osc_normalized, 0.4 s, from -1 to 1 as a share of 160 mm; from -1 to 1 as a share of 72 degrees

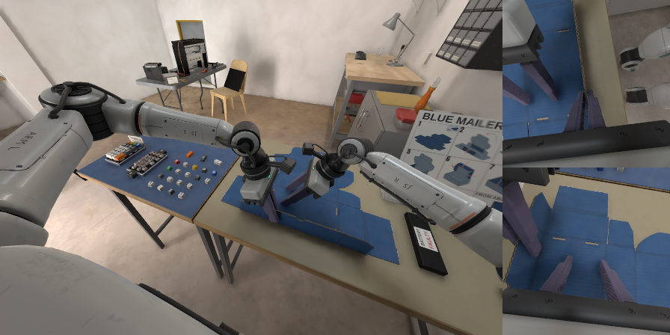R 531 62 19, 0 49 -87, 100 1 0, 59. L 423 77 40, 0 -34 -94, -100 -1 0, 8. Base. Camera 145 33 475, 68 29 -67, 40 -92 0

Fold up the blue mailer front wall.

[0.000, 0.000, 0.000, 0.000, 0.000, 0.000, 0.06, 0.000, 0.000, 0.000, 0.000, 0.000, 0.000, 1.00, 0.000, 0.000, 0.000]
